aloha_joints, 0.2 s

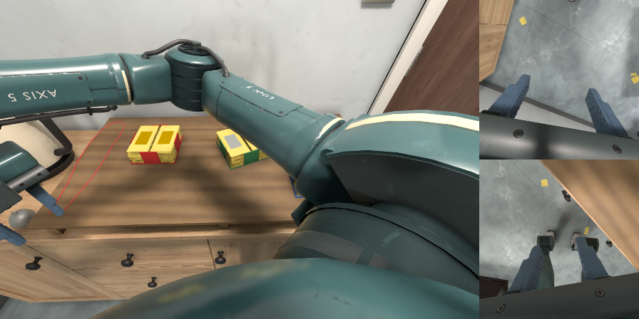R joints 93 4 -81 86 -88 99 67, 421 61 991, 1 0 -100, 26 -97 0, 45. L joints 90 101 -62 131 -70 111 -86, 248 398 1042, -1 0 -100, -87 50 0, 76. Torso joints 353. Base. Head -45 45. Camera 87 -57 1283, 50 -50 -71, -71 -71 0
[1.575, 1.766, -1.080, 2.290, -1.226, 1.942, -1.503, 0.69, 1.627, 0.068, -1.411, 1.497, -1.533, 1.733, 1.172, 0.41, 0.353, 0.000, 0.000, 0.000, -0.785, 0.785]

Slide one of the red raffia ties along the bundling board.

[1.573, 1.766, -1.084, 2.285, -1.230, 1.939, -1.509, 0.69, 1.626, 0.064, -1.412, 1.489, -1.534, 1.733, 1.169, 0.41, 0.353, 0.002, 0.005, -0.017, -0.783, 0.785]
